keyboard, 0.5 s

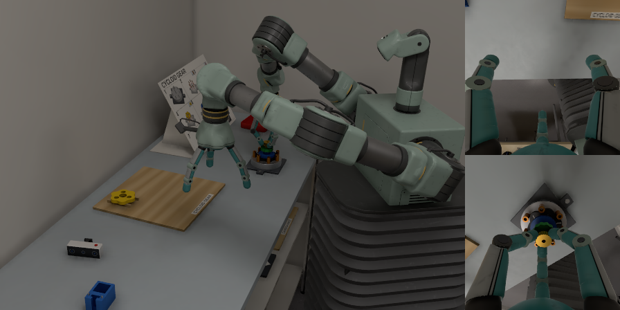R 140 754 1732, 0 100 0, 100 0 -4, 20, tips 0 -17 146, 18 10 147, -15 8 146. L -26 611 1184, 0 100 0, -18 0 98, 142, tips 0 82 147, 71 -41 147, -71 -41 147. Base. Camera 842, 1 42 91, 100 -3 0

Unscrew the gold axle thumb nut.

R> a1 f1 s1 q1 x15 thumb 1 -1 1
